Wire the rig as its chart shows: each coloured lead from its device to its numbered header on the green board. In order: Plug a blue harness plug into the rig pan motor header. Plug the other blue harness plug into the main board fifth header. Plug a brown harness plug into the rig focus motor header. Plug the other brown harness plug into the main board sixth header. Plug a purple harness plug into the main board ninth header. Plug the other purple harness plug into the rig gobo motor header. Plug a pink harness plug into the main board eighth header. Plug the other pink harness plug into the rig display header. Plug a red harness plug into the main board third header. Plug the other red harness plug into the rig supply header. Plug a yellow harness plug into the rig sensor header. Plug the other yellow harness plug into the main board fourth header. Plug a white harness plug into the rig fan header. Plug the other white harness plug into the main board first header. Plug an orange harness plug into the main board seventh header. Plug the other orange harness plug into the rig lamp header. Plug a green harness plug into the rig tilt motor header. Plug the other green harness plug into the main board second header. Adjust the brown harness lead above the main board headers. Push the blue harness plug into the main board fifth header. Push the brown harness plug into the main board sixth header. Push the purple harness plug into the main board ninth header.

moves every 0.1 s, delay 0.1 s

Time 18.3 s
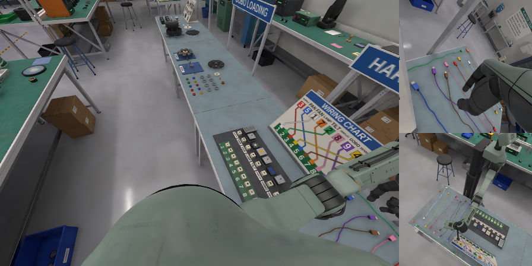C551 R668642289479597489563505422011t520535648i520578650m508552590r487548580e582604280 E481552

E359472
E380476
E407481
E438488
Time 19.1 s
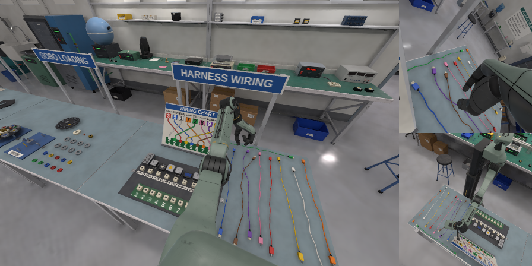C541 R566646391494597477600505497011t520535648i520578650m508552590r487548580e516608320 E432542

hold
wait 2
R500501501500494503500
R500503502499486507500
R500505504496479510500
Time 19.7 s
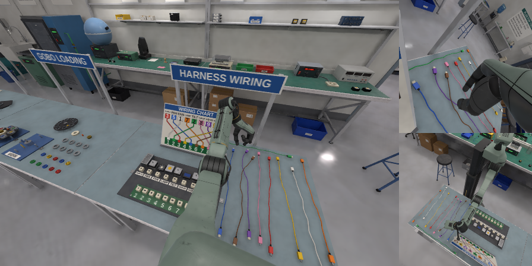C541 R565646391493597477600507501011t520535648i520578650m508552590r487548580e516608320 E432542

R500506506495473513500
R499506507496469513500
R499506506497468512500
R499506506498467511500
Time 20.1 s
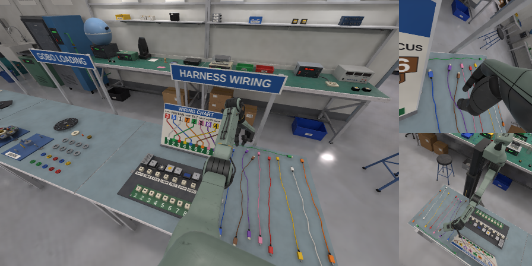C541 R565648393488593466589525537011t520535648i520578650m508552590r487548580e520609318 E432542

R498506506500466511500
R498506506502466510500
R498506506503466508500
R498506505506467505500
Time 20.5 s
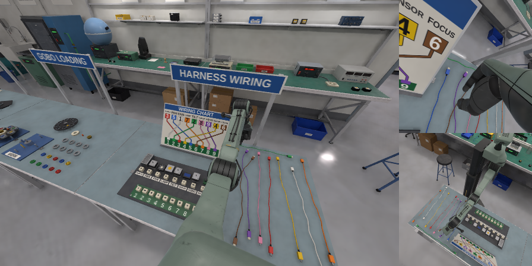C541 R564651395493591459554538575011t520535648i520578650m508552590r487548580e525609317 E432542

R497506505509467503500
R497506504512467501500
R497505503513468499500
R497506502514468497500
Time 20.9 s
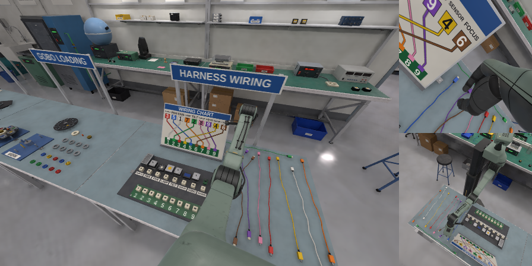C541 R564654398508595471508529595011t520535648i520578650m508552590r487548580e528616311 E432542

R498506502514468496500
R498506501515469495500
R498506501516470494500
R497507502517470493500
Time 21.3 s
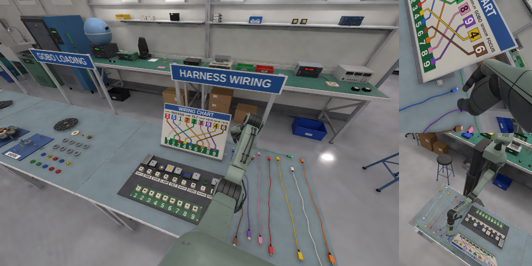C541 R564656401523597499462510592011t520535648i520578650m508552590r487548580e529626303 E432542

R498508502518471492500
R499510502518474491500
R500511502519476491500
R499512502519478491500
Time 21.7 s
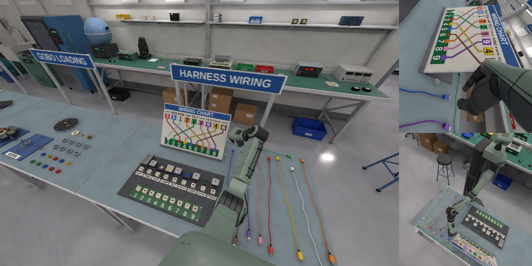C541 R563659403528589536427496568011t520535648i520578650m508552590r487548580e530633295 E432542

R500514502519480491500
R500516503519482491500
R500521503519485492500
R499526503518488493500
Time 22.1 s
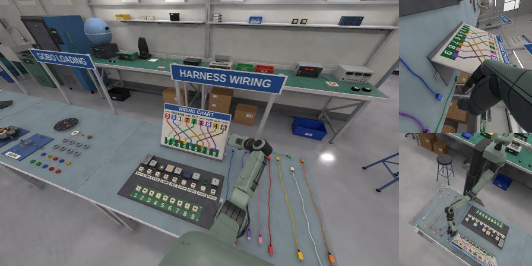C541 R563664406524570568409492540011t520535648i520578650m508552590r487548580e531638289 E432542

R500526502511493495500
R500523501504498498500
R500514500
hold
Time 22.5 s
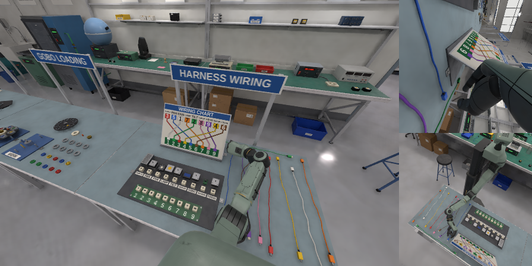C541 R562674408520555581404493528011t520535648i520578650m508552590r487548580e531640286 E432542

R500500499
hold
R500501501
R502507506501500499500
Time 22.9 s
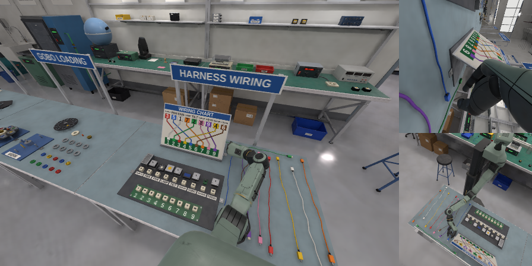C541 R562676408520555581404493528011t520535648i520578650m508552590r487548580e531641286 E432542

R504514511502501499500
R504518512502501499500
R503520509502501499500
R502517505
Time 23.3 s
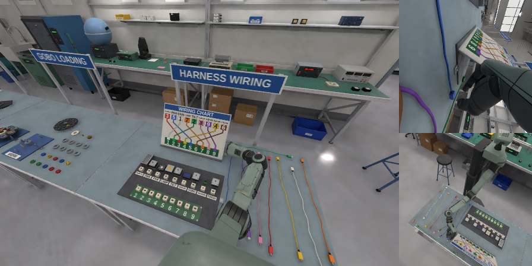C541 R564681411521553582404493529011t520535648i520578650m508552590r487548580e533637289 E432542

R500513501
R500507500
hold
hold
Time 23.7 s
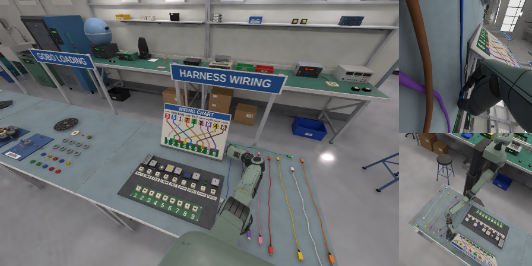C541 R564687413522552582405493529011t519535648i520578650m508552590r487548580e534635291 E432542

Rt500501501i500497500
Rt501504501i501494500
Rt501505500i501493500
Rt501506500i501493500
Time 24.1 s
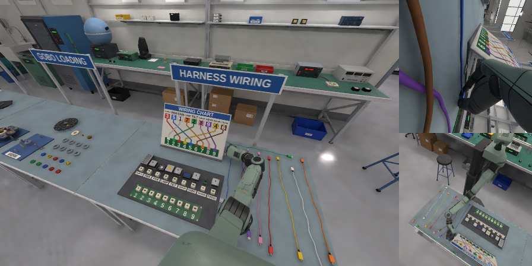C541 R564687413522552582405494529007t519537649i521574651m508552590r487548580e534635291 E432542

Rt501507500i501494500
Rt501503499i500496499
Rt501508497i501491497m500500498r500500498
Rt502514495i502486495m500499496r500500496
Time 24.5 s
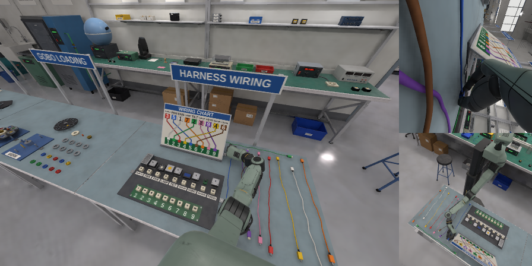C541 R564687413522552582405494529003t519539649i521570651m508552590r487548580e534635291 E432542

Rt502510497i502491497
Rt501507498i501493498m500500496r500500496
Rm500500496r500500497
Rm500500496r500500497
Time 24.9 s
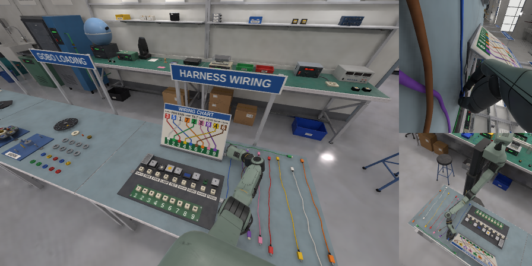C541 R564687413522552582405493529002t519540649i521570651m508552585r487549575e534635291 E432542

Rt502507498m500500496r500501497
hold
Rm500500497r500501497
hold
Rm500501498r500501498
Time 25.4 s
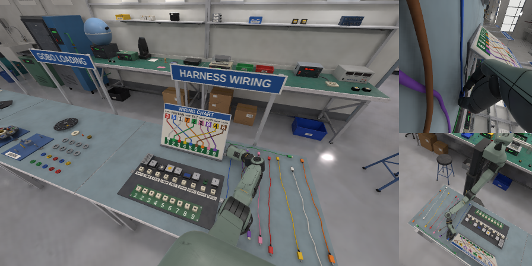C541 R564687413522552582405493529003t519539649i521570651m508552579r486550570e534635291 E432542

hold
hold
R500490497
R500479493
R500476485500501500500
